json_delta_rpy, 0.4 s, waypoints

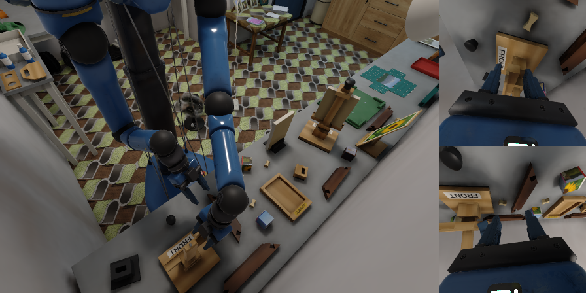R 474 -139 946, 56 16 -82, -28 96 -1, 52. L 587 -213 916, -11 -38 -92, 99 1 -13, 48. Base. Camera 761 -315 1639, -46 41 -79, 64 77 3

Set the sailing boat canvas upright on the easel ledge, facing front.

{"right": {"position": {"x": -0.2, "y": 0.3, "z": 0.3}}, "left": {"position": {"x": 5.6, "y": 23.3, "z": 39.3}, "rotation": {"roll": 1.1, "pitch": -0.2, "yaw": 3.4}}}
